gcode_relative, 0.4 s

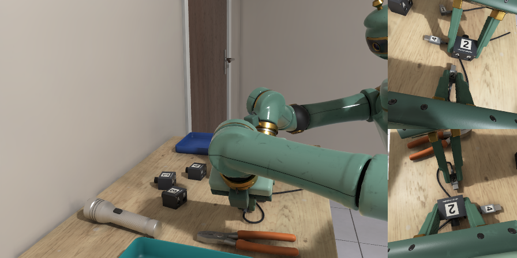R 529 249 822, 1 58 -81, 100 0 2, 45. L 542 314 820, 0 -62 -79, -100 1 -1, 14. Camera 449 946 1153, 29 -92 -26, -95 -30 -3

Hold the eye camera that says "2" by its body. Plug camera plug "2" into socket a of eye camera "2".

T1 G91 G1 X12.4 Y9.0 Z16.7 A-0.2 B0.0 C-2.3 S34.5
T2 G91 G1 X16.6 Y5.6 Z6.8 A0.0 B0.1 C-2.4 S0.2
